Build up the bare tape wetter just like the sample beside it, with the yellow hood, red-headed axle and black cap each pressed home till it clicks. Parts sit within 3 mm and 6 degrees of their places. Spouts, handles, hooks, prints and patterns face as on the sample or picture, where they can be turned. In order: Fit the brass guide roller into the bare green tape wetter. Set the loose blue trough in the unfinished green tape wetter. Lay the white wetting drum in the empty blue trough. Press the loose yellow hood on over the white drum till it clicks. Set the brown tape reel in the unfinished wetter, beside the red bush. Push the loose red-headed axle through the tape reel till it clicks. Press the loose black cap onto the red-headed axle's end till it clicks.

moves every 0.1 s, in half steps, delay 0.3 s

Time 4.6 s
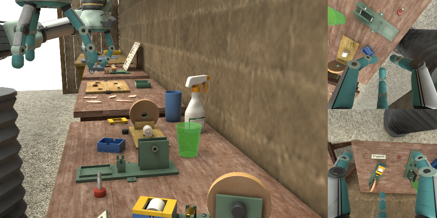C513 R449517404500600500527500596142t500418647i571541647m429541647e409474349 L452527497500600500473500404031t500529646i518490647m482490647e440494561

L507516512500496500500
L520536529500490500500
L536562548500482500500
L546580562500478500500
L554596571500472500500
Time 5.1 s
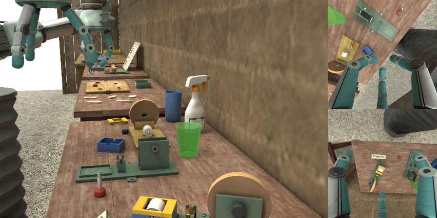C513 R449517404500600500527500596142t500418647i571541647m429541647e409474349 L452528497500600500473500404031t500529646i518490647m482490647e440494562

L557604579502468499500
L560608582501464497500
L562608583501462497500
L562608583501462497500
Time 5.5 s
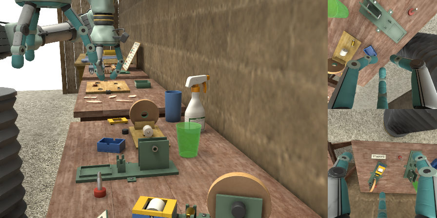C513 R449517404500600500527500596142t500418647i571541647m429541647e409474349 L460542508499600499487499401031t500529646i519490647m482490647e432504571

L561608584502462499500
L560608582501464497500
L558606578501466497500
L554600573501468497500
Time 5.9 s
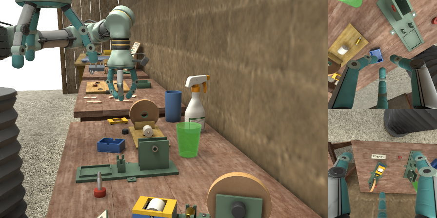C513 R449517404500600500527500596142t500418647i571541647m429541647e409474349 L470559520499600500506500400031t500529646i519490647m482490647e428510575

L547592565501472497500
L538582554499478498500
L532572543499482498500
L522560530500486500500
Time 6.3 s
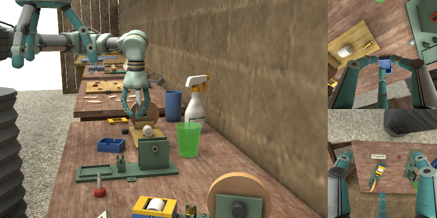C513 R449517404500600500527500596142t500418647i571541647m429541647e409474349 L481579535499600500528500404031t500529646i519490647m482490647e425518577

L514548520
L506530510502496499500
hold
L498502501
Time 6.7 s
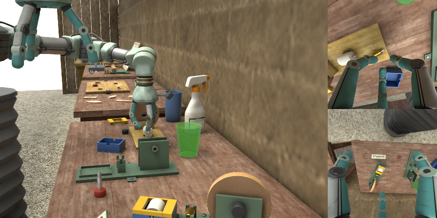C513 R449517404500600500527500596142t500418647i571541647m429541647e409474349 L487592543499600500538500407031t500529646i519490647m482490647e426521576

hold
hold
hold
L497500497499516498500
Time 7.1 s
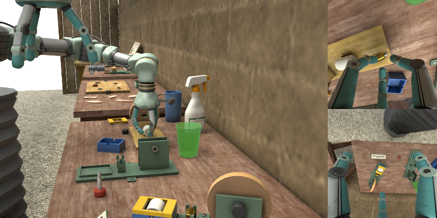C513 R449517404500600500527500596142t500418647i571541647m429541647e409474349 L488595544500600500539500408031t500529646i519490647m482490647e426522576

L496506495499530498500
L496514495500530500500
L496522495
L497528497500508500500
L497532497
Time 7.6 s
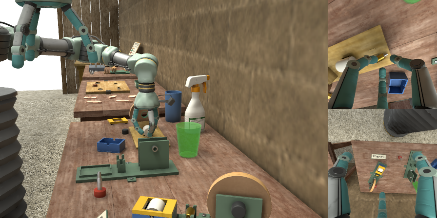C513 R449517404500600500527500596142t500418647i571541647m429541647e409474349 L488595544500600500532500405031t500529646i519490647m482490647e426522576

L497530499
L497524499
L497514499
hold
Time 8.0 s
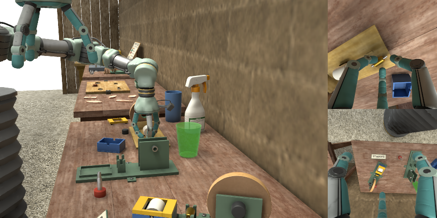C513 R449517404500600500527500596142t500418647i571541647m429541647e409474349 L487601543500600500524500403031t500529646i519490647m482490647e427524575

hold
hold
hold
Li493504500m507504500
